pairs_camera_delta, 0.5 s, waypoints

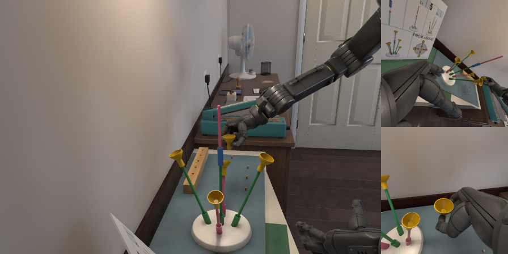R 110 60 921, -36 91 -20, -77 -17 61, 4, tips 15 26 90, 15 47 91, 6 38 54, -8 35 49, -18 34 44. L 234 152 532, 8 -21 97, 87 -46 -18, 81, tips 13 10 103, 18 -89 104, 3 -90 105, -11 -90 102, -24 -88 86. Base. Camera 533, -5 -93 -36

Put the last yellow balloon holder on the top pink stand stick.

R: position x=-55 y=-130 z=-147 rotation rx=-4.5 ry=-20.0 rz=-4.8 grip=-3 thumb thumb_x=+0 thumb_y=+5 thumb_z=-1 index index_x=+1 index_y=-4 index_z=-2 ring ring_x=+0 ring_y=-1 ring_z=+1 little little_x=+0 little_y=+0 little_z=+0 | L: position x=+0 y=+0 z=+0 | base forward=+0 left=+0 turn_left=+0.0
